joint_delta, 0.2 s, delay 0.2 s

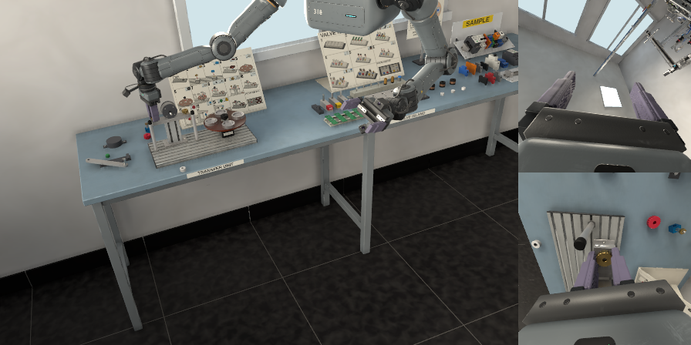R joints 42 23 34 39 60 -81 96, 472 -643 978, 0 0 -100, -27 -96 0, 25. L joints -37 9 6 126 0 17 36, 423 290 1199, 96 -6 28, 18 90 -40, 94. Torso joints 618. Base. Camera 1555 944 1871, -61 -58 -55, -64 76 -9

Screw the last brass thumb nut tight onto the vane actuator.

R520501519477522528563475 B500500500
